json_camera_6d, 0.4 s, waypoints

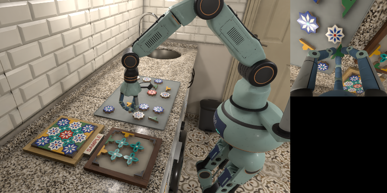R -67 56 935, -3 85 52, -41 47 -78, 16, tips 0 -16 146, 14 8 146, -15 8 146. Base. Camera 596, 3 -86 -51
{"arm": {"position": [-0.067, 0.056, 0.935], "rotation": [0.912, 0.234, -0.336, -0.408, 0.467, -0.784], "gripper": 0.016, "thumb": [0.000, -0.016, 0.146], "index": [0.014, 0.008, 0.146], "middle": [-0.015, 0.008, 0.146]}, "base": [0.000, 0.000, 0.000]}

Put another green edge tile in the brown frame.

{"arm": {"position": [-0.031, 0.121, 0.842], "rotation": [0.943, 0.191, -0.274, -0.333, 0.481, -0.811], "gripper": 0.001, "thumb": [0.000, -0.009, 0.143], "index": [0.004, 0.002, 0.141], "middle": [-0.006, 0.003, 0.141]}, "base": [0.000, 0.000, 0.000]}
